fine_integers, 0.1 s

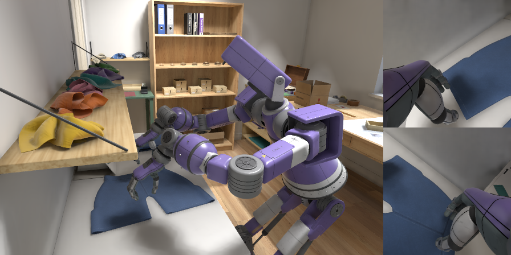R 588 -209 912, 0 0 -100, 100 6 0, 48, tips 15 15 125, 21 78 125, 4 79 125, -12 79 122. L 618 52 912, 0 0 -100, -100 -7 0, 48, tips 15 -16 124, 21 -78 125, 4 -78 125, -12 -79 122. Base. Camera 683 905 1460, -25 -91 -33, -97 26 2
58836,-20934,91156,-21479,-22907,-26,4817,1509,1531,12451,2097,7841,12550,405,7854,12537,-1241,7906,12170,61754,5240,91242,22906,-21461,9,4753,1480,-1590,12400,2098,-7839,12529,411,-7849,12516,-1243,-7925,12162,0,0,0

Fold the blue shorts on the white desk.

58765,-20856,91217,-21479,-22914,-34,4852,1546,1522,12417,2094,7862,12551,408,7874,12541,-1244,7888,12167,61719,5273,91270,22907,-21459,16,4763,1470,-1563,12402,2096,-7845,12455,408,-7871,12538,-1246,-7907,12159,3885,-1838,252
